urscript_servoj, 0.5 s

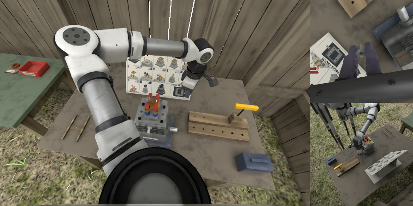R joints -37 109 96 116 76 76 -134, 652 -158 206, 0 -1 -100, -85 53 0, 14. Torso joints 663. Base. Head 0 54. Camera 243 0 695, 59 0 -81, 0 -100 0
servoj([-0.6451, 1.8951, 1.6815, 2.0245, 1.3205, 1.3281, -2.3394])
rq_move(222)
set_torso([0.663])
set_base([0.000, 0.000, 0.0000])
set_head([0.0001, 0.9439])

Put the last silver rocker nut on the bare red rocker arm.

servoj([-1.0946, 1.9441, 1.4363, 2.2679, 1.1931, 1.4296, -2.6670])
rq_move(255)
set_base([0.000, 0.000, -0.0001])
